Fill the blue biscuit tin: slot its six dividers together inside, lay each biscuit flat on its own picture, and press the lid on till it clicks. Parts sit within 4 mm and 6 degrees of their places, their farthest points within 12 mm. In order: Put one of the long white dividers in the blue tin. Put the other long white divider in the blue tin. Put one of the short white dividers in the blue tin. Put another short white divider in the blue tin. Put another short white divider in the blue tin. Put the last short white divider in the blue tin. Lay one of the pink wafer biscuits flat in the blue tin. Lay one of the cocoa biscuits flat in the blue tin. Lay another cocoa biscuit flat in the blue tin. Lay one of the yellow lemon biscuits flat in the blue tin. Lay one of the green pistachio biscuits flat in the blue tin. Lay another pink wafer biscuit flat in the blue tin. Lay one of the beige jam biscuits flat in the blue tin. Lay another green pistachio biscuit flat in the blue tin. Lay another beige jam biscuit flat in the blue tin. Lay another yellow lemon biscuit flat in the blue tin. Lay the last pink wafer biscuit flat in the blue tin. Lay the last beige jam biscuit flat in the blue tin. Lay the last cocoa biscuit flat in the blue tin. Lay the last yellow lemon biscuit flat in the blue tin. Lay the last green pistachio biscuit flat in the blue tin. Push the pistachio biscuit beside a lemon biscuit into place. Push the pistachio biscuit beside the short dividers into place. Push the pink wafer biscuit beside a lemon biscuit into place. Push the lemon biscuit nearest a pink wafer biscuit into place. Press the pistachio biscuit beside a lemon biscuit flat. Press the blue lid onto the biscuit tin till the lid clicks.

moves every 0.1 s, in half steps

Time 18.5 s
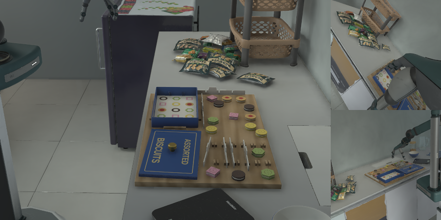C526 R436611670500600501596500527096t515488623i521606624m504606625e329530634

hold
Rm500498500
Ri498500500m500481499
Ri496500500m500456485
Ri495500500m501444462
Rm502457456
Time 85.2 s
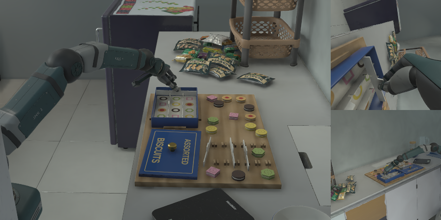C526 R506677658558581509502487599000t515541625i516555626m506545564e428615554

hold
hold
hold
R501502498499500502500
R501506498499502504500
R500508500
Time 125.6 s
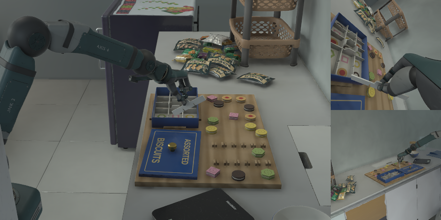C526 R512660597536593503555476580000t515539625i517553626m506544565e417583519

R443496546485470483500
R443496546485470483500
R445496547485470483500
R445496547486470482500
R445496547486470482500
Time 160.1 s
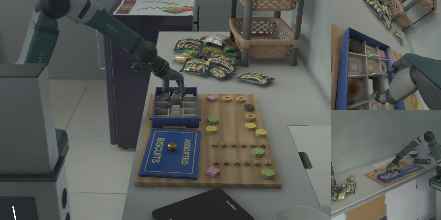C526 R506681639514598485573500568025t516519625i515574626m506543573e416579590

R516458479500506500500i500499500
R540472448498512499500
R561490422498516499500t500496500i500503500
R567502410496518498500
R567502408497518496500
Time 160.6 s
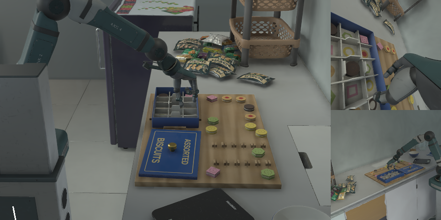C526 R518675623512598482581500559027t515518625i515576626m506544574e418579586

R568504406497518496500
R568504406498518499500
R567504410498518499500
R556502422496514498500
R541502440497510496500
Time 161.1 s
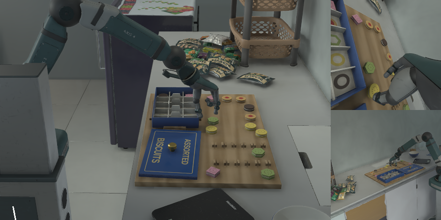C526 R534676602511597479588500547028t515517625i515576626m506544574e427582582

R524500463
R510500483
R503500495
R501500498500500500500
hold
hold
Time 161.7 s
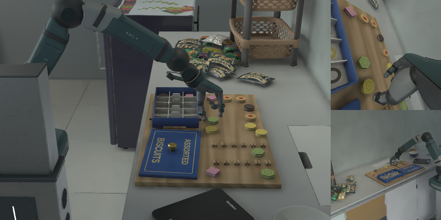C526 R536676599511597478589500545028t515517625i515576626m506544574e429583581

R497514501
R497530501
R497542501
R497546501
R497540501
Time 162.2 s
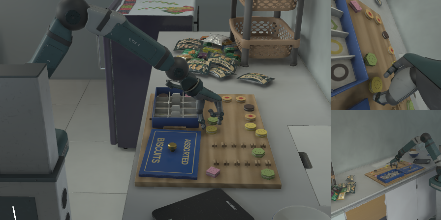C526 R535685599511597478589500545028t515517625i515576626m506544574e432585582

R499528502
R499514502
hold
hold
Rt500508500i500493500
Rt500514500i500487500
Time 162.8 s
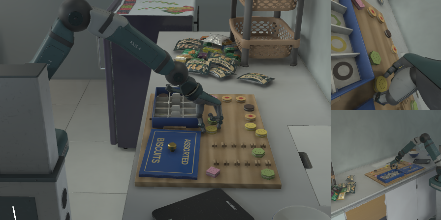C526 R535687599511597479589500545027t515518625i515575626m506544574e433586582

Rt500514500i500487500
Rt500502499i500497499
R500498500t501503498i501497498m500500499
R500480500m500500497
R498456499
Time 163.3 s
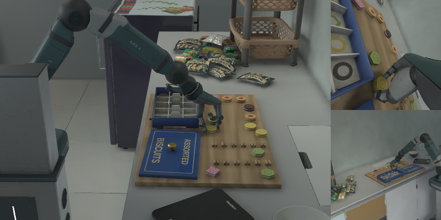C526 R535686599511597479589500545020t515523624i515571625m506544573e433585582

R488434503499498502500m500500497
R473426510498496504500
R446444521496490505500
R418474528495486506500
R403494532495484506500
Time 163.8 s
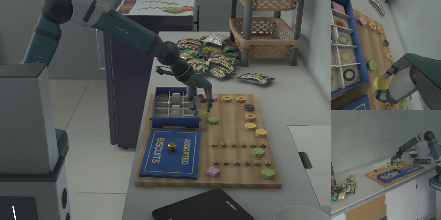C526 R525672602510597477586504551019t515523624i515571625m506544570e420579581

R402498534495484506500
R402500536494482508500
R403502538493480510500
R409508535494480508500
R418514530495482506500
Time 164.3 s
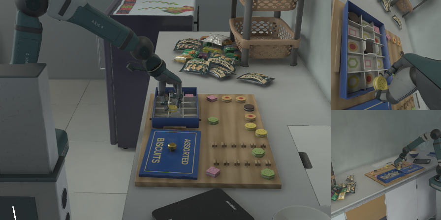C526 R502672610508596473577511563019t515523624i515571625m506544570e403574580

R443526522497488505500
R472536513
R492538507
R498532504
R499518502
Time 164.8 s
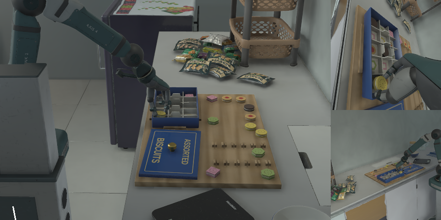C526 R492680613508596472572514568019t515523624i515571625m506544570e403574580

R499506502
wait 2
Rt500502500i500498500
Rt500501500i500499500
Rt500499500i500501500
Rt500497500i500503500
hold
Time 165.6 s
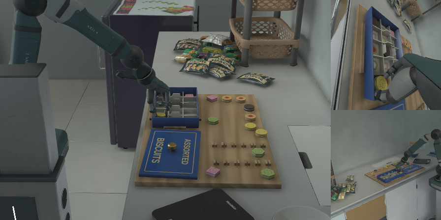C526 R492681614508596473572514568020t515523624i515572625m506544570e403574580

hold
Rt500498500
hold
R500496500t500499500i500498500
R501478498
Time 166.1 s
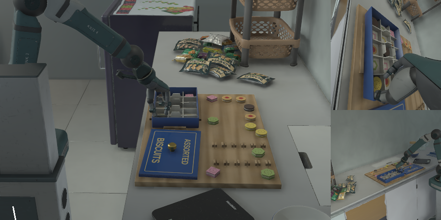C526 R492681614507596472572514568022t516522624i515573625m506544570e403574580

R510460493500502500500
R538464476503512499500m500500502
R570480455504522500500t500494500i500506500
R588496440505528498500m500500502
R592500435505528498500m500500502
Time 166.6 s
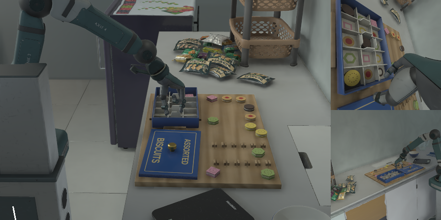C526 R506675605504597475582512556029t515517624i515577625m506544572e407575580

R590500434506528496500m500500502
R595502434506528496500m500500502
R593502433506526496500
R591502432506524496500
R591502432504522495500
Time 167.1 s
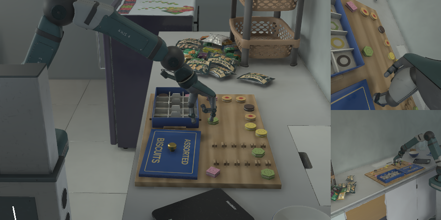C526 R530675589500598480593507536030t515515624i515578625m506543574e424580579

R593502433504522495500
R593502433504522495500
R593502433507522494500
R590502434505520494500
R590502434504518495500
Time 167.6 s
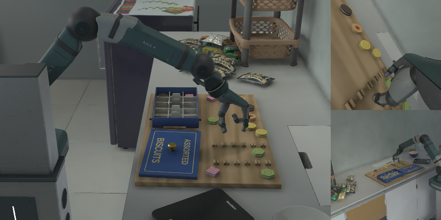C526 R553676572500599485598503518030t515515624i515578625m506543574e441591574

R587502437504518495500
R582502443504516495500
R563502455504512495500
R544502468502508496500
R521500483
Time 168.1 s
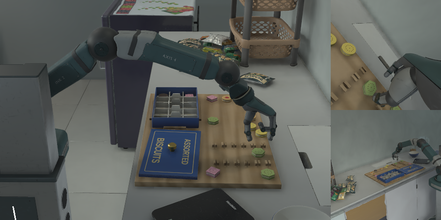C526 R570676561500599488600501507030t515515624i515578625m506543574e454604569

R507500494
hold
hold
R498504499504506500500
R497510501509512500500
R496518500512516499500
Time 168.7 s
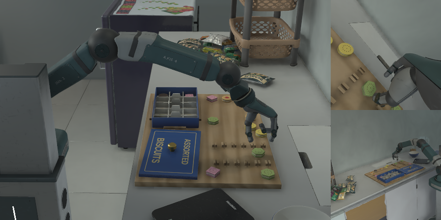C526 R570677561500600491600500503030t515515624i515578625m506543574e455605569

R493524501513518500500
R496530500512516499500
R496534500509512500500
R498536499
R498532499502502501500
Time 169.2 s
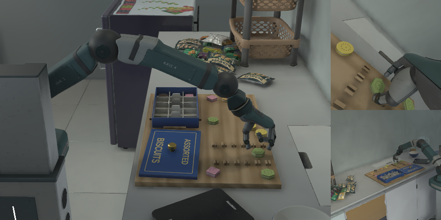C526 R569685561500600499600500491030t515515624i515578625m506543574e456606569

R500518500
hold
hold
R500500500t500512500i500488500
hold
